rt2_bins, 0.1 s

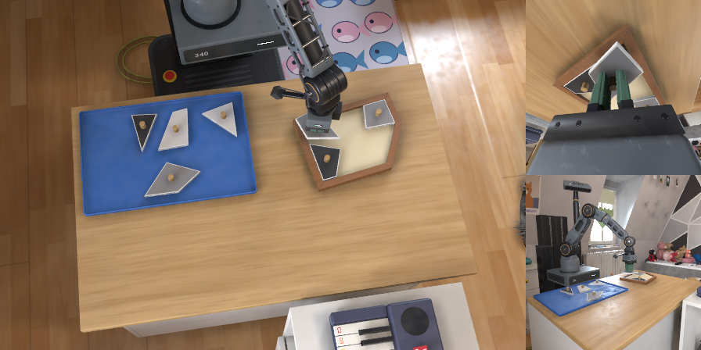R 471 176 75, 0 -1 -100, -95 32 0, 13. Camera 1092 -88 1420, -36 8 -93, 20 98 1

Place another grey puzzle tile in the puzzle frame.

0 129 131 123 128 128 119 255
